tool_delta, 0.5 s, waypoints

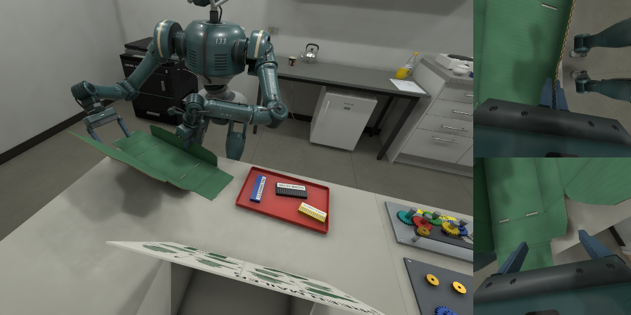R -461 530 724, 43 86 -28, -54 0 -84, 100. L -174 538 731, -23 96 18, 54 -2 84, 3. Base. Camera 1387, 4 63 77, 100 -6 0

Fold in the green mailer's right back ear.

R524443530500499500500 L499500504499499500497 B500500500
